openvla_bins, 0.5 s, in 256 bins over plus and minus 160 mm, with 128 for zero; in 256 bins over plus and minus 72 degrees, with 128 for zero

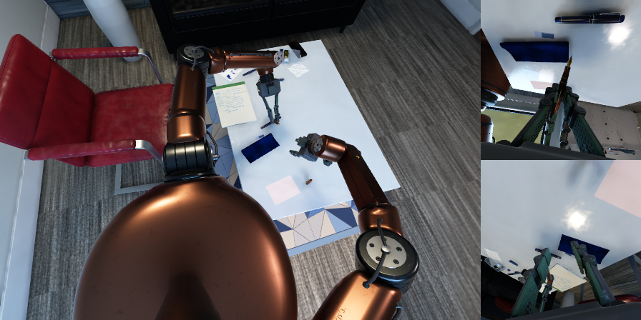R 255 -61 922, -12 -8 99, -47 88 2, 46. L 170 -205 1008, 25 86 44, 95 -30 4, 13. Camera 1448, 1 -37 -93

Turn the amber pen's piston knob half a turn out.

85 66 133 156 122 131 85 128 128 128 128 128 128 0
